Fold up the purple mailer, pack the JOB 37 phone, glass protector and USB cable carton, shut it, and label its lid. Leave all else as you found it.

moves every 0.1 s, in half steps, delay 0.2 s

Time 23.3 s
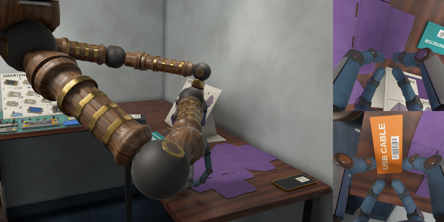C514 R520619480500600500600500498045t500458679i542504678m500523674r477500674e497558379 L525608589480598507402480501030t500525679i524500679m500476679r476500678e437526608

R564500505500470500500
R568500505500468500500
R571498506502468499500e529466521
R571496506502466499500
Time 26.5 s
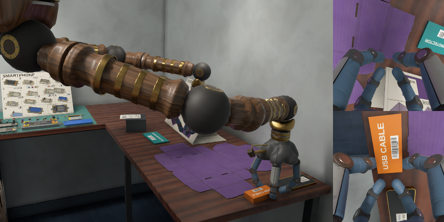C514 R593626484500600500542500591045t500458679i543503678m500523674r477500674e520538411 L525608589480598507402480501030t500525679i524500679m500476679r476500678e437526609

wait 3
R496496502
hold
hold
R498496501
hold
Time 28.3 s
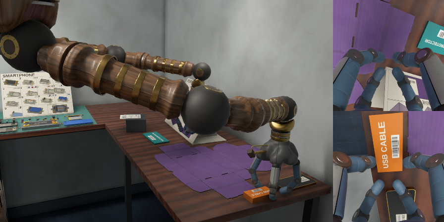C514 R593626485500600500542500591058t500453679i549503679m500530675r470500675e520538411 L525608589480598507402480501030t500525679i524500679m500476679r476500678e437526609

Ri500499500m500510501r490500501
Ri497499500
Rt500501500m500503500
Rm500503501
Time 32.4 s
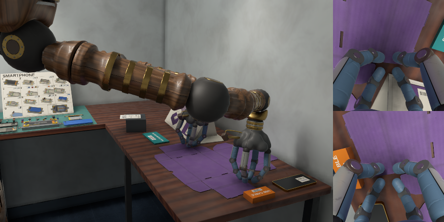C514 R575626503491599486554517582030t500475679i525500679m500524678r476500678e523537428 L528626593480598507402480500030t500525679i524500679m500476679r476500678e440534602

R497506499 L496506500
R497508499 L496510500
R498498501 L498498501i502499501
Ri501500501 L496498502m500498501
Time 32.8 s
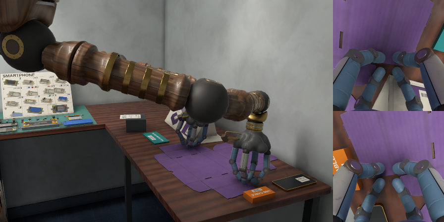C514 R575627504491599486554517582029t500475679i524500678m500524678r476500678e523537429 L528626593480598507402480500029t500525679i523501678m500476678r476500678e440534602

hold
hold
Li502499501
hold
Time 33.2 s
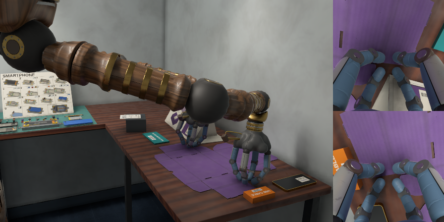C514 R575626504491599486554517582030t500475679i524500679m500524678r476500678e523537429 L528626593480598507402480500030t500525679i524500678m500476679r476500678e440534602

Li503499501
R495500498 L493500499i503499502m500499501
R492500497 L492502497
R491500496 L489502497
R490500494i502499501 L487504496501498502500i504500502
R488500495 L487504496m501499500
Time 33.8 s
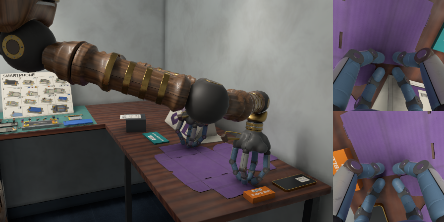C514 R575627503491599486554517582030t500475679i524501678m500524678r476500678e523537428 L527626593480598507402480500030t500525679i523499678m499475679r476500678e439534603

R489500497i502498502 L487504496i505501502
R492500497 L489504497m502499500
Ri503498502
Li506503503
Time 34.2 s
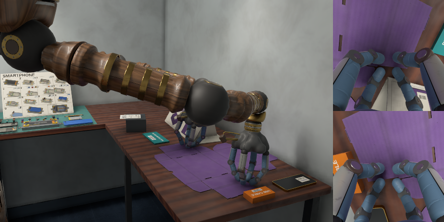C514 R573626502491599486554517582030t500475679i523501678m500524678r476500678e523538426 L526626592480598507402480499030t500525679i523498678m499475679r476500678e438535604

Ri504498502 Li507503503
Ri505498502 Lm501499501
Li508504503 B495502499
B484507496
Ri506498502 B471513493
Rr499499501 Li508502504 B460518491
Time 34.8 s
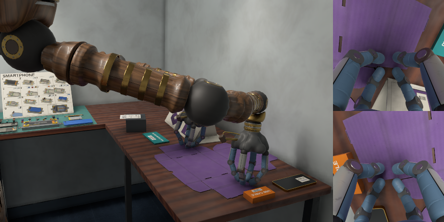C514 R572627502490599486555517582030t500475679i523501678m500525678r476500678e520537425 L525626592480598507402480500030t500525679i523500678m500476678r476500678e436534603

Rm500500501 B451521489
Ri505499502 B446523488
Lm501499501 B445524487
B448523487
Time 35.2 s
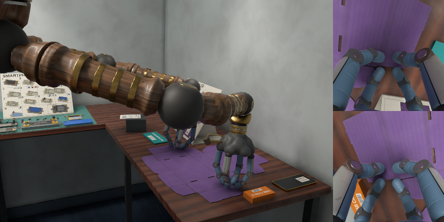C514 R552626492490599486557517580030t500475679i526499679m500525679r475500679e495538416 L507626584480598508402480503030t500525679i525501679m501475679r476500678e417535598

Lm499500500 B454520489
Ri502501501 B462517491
Ri501501501m501500499 Li505500502 B472512493
B484507496
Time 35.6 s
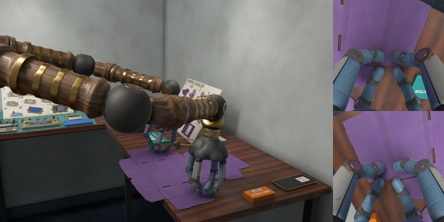C514 R528626482490599487560517578030t500475679i527498680m500525679r475500679e471538410 L487626576480598509402480506031t500525679i526501679m500475679r476500678e400535592

Ri500502501
Ri500502500m501499499
hold
Ri499504500m500499500 Li505498502
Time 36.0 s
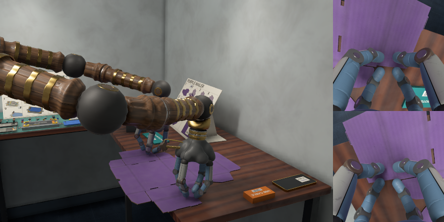C514 R522626480490599487561517578031t500475679i527498680m500525679r475500679e466538409 L481626573480598509402480507030t500525679i525501679m500475679r476500678e396535591

Ri499505500r500501500 Li505496502m500499500
Ri498506500 Li505496502m500499500
Li505496502
Li505496502
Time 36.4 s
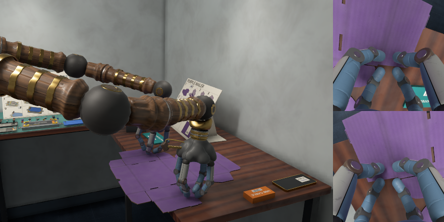C514 R522626480489599487560517578030t500475679i526498679m500525678r475500679e466538408 L482626573480598508402479507030t500525679i525502679m500476679r476500678e396535592

Ri499504500 Li504495502
hold
R498498501500500500500t500505500i495501500m500496500r505500500 L498498501500500500500t500495500i497497501m500504500r504500500
R499496503i495500500 L500496500i496498500
R503494505t500505500i495499500m500496500r506500500 L504494500t500495500i495499500m500505500r505500500
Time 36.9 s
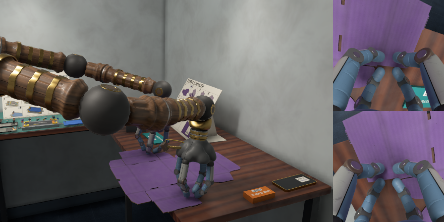C514 R522626480489599487560517578028t500476679i523501679m500524679r476500679e466538408 L482626573480598508402479507029t500524679i525501679m500476679r476500679e396535592

R507488510t500505500i494499500m500495500r506500500 L508490498501502497500t500495500i494500499m500505500r505500500
R509484513502494499500t500505500i495499500m500495500r506500500 L511486499498506496500t500495500i495500500m500505500r505500500
R506484512504488498500t500505500i494500500m500495500r506500500 L509486500495512496500t500495500i495500500m500505500r505500500
R507488510506482499500t500505500i495500500m500495500r505500500 L507488501494520492500t500495500i495500500m500505500r505500500
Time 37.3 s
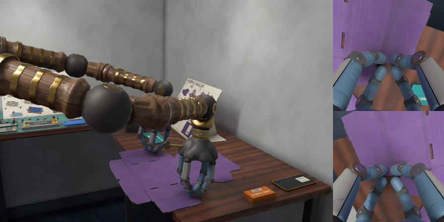C514 R524625482489599487559517579015t500483679i517500679m500518679r483500680e467537410 L484624573481598508402480510016t500517679i519500679m500482679r482500679e397534591

R506490508511474499500m500495500r503500499 L505492502492528489500i494500500m500505500r505500500
R503492505514468497500t500506497i491500495m500492496r509500495 L505494502489532488500t500497498i495500497m500505497r505500497
R502492504514466497500t500501499i499500499m500497499r501500499 L504494503487532489500t500490494i485500491m500515491r515500491
R503492505514466497500m500499500e498500488 L503492501489534488500t500499500i498500500m500501500r501500500e486498521
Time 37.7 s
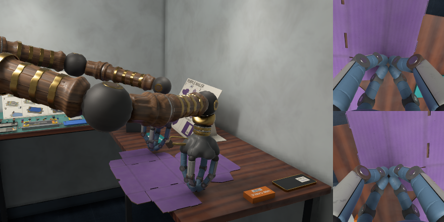C514 R526623484492599493543510590005t500488679i512500679m500513679r488500679e466537408 L486623573489599505405488530005t500512679i513500679m500487679r487500679e394534596

R503492505515468499500e499498489 L502494504489534488500
R503492505515468499500i499500500 L504492503490532489500t500501501i500500501
R504492503515466499500t500501500 L505494504488532490500
R505494504517466498500 L504494503487534489500
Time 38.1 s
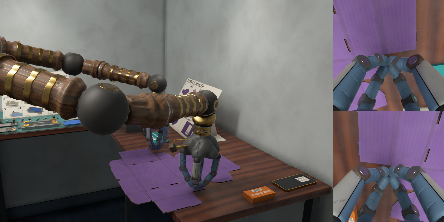C514 R527622485494600502519499598006t500488679i513500679m500513679r487500679e465537403 L488622573498600499416499553006t500512679i513500679m500487679r487500679e389534602

R505494504516466496500 L502494504489534488500
R503492505514466497500 L504492503489532488500
R503492505515466499500 L505492504489532488500
R505494504515468499500e500504504 L505494502489532488500
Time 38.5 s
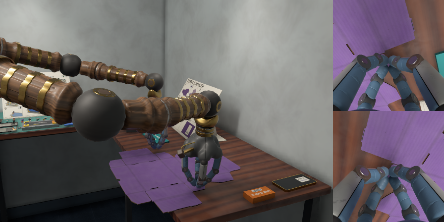C514 R529621486494599512492487599006t500488679i513500680m500513679r487500679e464539399 L490620574505599490433511573006t500513679i513500679m500487679r487500679e385536606

R505494504514468497500 L504494503490532489500
R504492503512470498500 L504494503490530489500
R502494504511476499500 L502496504491524491500e501504497
R499494503508484498500 L501496502495516494500
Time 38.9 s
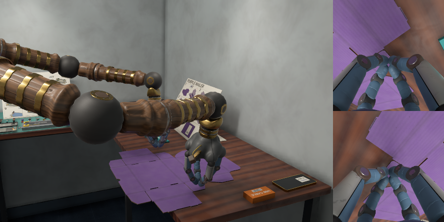C514 R530619487491597521468477592006t500488679i513500680m500513679r487500679e463540398 L492619574510597480454522586006t500513679i513500679m500487679r487500679e382539608

R498496501504492498500
hold
hold
L496498502
